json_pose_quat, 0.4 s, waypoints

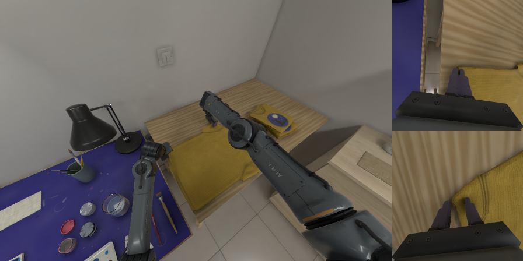R 700 -442 25, 13 -17 -98, -99 -6 -12, 35. L 639 -89 31, 40 -30 -87, -7 -95 30, 3. Base. Head -30 50. Camera 227 -39 671, 56 -32 -77, -50 -87 0
{"right": {"position": [0.700, -0.442, 0.025], "rotation": [0.017, 0.722, -0.684, 0.107], "gripper": 0.035}, "left": {"position": [0.639, -0.089, 0.031], "rotation": [0.157, 0.966, -0.002, 0.206], "gripper": 0.003}, "base": [0.000, 0.000, 0.000], "head": [-0.524, 0.871]}

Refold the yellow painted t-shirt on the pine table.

{"right": {"position": [0.700, -0.443, 0.019]}}
